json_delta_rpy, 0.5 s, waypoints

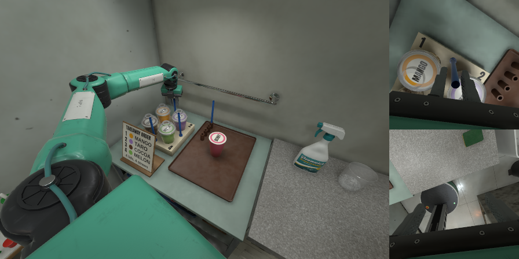R 489 -307 450, 0 0 -100, 0 -100 0, 110. L 650 661 177, 15 8 -98, 51 -86 1, 26. Base. Head 40 42. Camera 119 55 689, 57 48 -67, 64 -77 0

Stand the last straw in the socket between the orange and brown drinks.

{"right": {"position": {"x": -0.3, "y": 0.0, "z": 0.2}}, "left": {"position": {"x": -6.5, "y": -9.5, "z": 54.6}, "rotation": {"roll": -0.6, "pitch": 0.8, "yaw": 4.9}}, "base": {"forward": 0.1, "left": -0.1, "turn_left": 0.0}}
